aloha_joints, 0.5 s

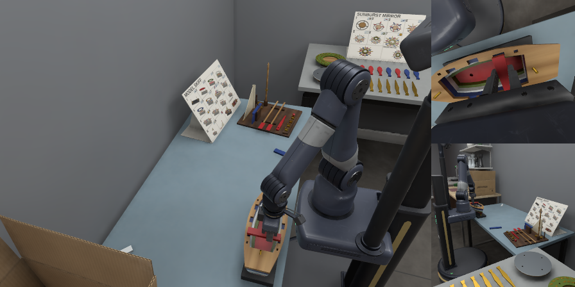R joints -47 19 121 0 40 49, 257 208 889, 0 0 -100, 4 100 0, 23. Torso joints 478. Base. Camera 237 832 1788, 23 -74 -64, -97 -26 -4
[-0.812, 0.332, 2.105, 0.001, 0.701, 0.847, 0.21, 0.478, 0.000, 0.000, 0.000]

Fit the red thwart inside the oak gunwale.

[-0.814, 0.368, 2.117, 0.000, 0.652, 0.849, 0.00, 0.478, 0.000, 0.000, 0.000]
